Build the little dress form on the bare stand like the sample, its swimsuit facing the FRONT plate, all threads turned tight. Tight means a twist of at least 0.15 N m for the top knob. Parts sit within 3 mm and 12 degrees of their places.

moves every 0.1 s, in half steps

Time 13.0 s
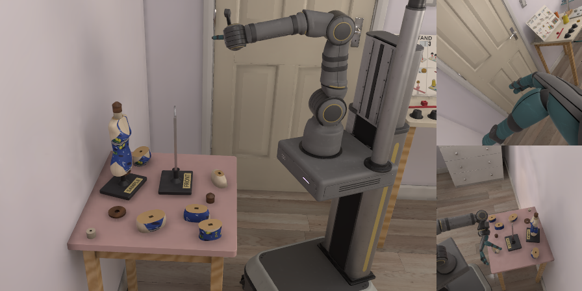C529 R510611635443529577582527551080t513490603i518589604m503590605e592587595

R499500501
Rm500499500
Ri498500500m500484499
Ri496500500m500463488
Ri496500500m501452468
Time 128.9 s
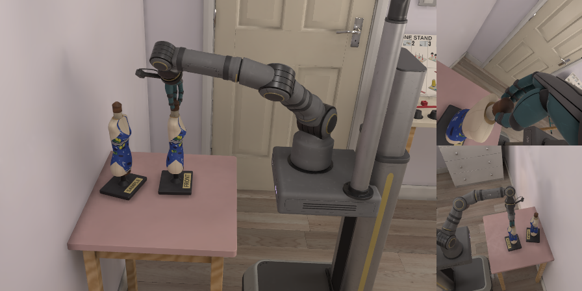C529 R470644573500600500528500596021t512522604i520555605m505555606e542611539

hold
Rt500510498
R501500501500496500500t500505499i500498500m500497499
R503500500500494500500t500499500i500501500m500500501
Rm500501500
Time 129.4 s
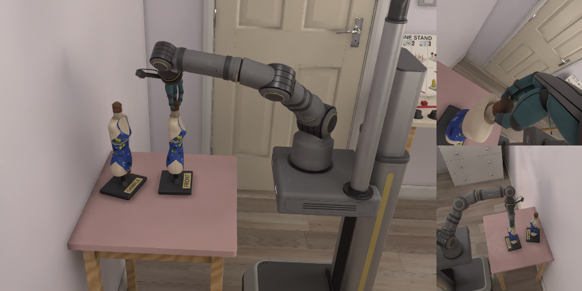C529 R470644573500600500527500596023t512520604i520556605m505556606e543610539

R501498499499492499500t500498500i500502500m500502500
R500496500499476499500t500498500i500502500m500502499
R500496500500452500500t500497500i500503500m500503500
R501496501499416501500t500497500i500505500m500506499
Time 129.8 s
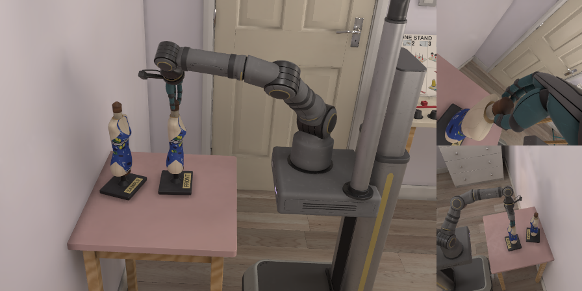C529 R470644573500600500511500599028t512518604i520558605m505559606e546608538

R501496501499386501500m500505499e613418526
R500498503500364500500
R501500501500358500500m501501500
R500502500500370500500e591426632
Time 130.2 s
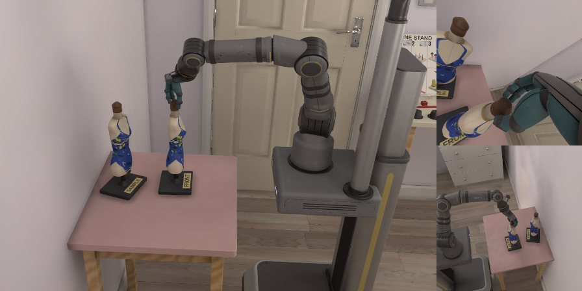C529 R471643573500600500442500581033t512517604i520562605m505563605e564595546

R500504500500386500500
R497506500500396500500t501499500m500499500
R497504500500388500500e522492714
R497502500499374501500
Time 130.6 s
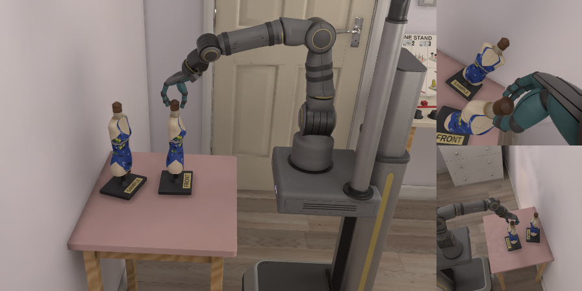C529 R471644572501600501405501531034t513516604i520562605m506563605e573587574

R499498501499362501500
R499498501497356503500
R499500504499354501500
R499502504497352500500
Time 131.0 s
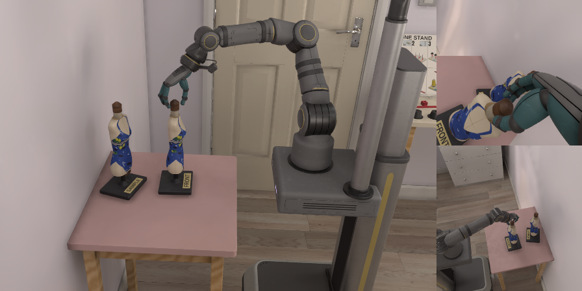C529 R471643572500600501412500452034t513516604i520562605m505563605e568599608

R497504503499352499500
R499504501499352499500
R499504501500352500500
R500504500499354501500e366574447
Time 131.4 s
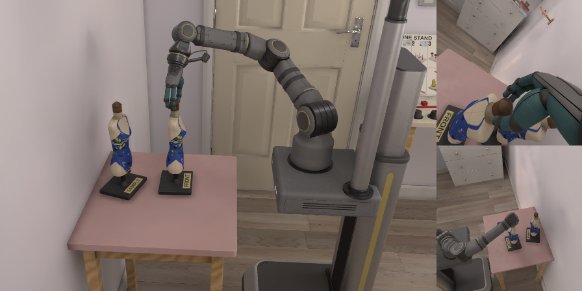C529 R471643573500600501476501403034t513516604i520562605m505562605e549618617

R500502500499372501500
R501502499499398499500
R503500500500434500500
hold
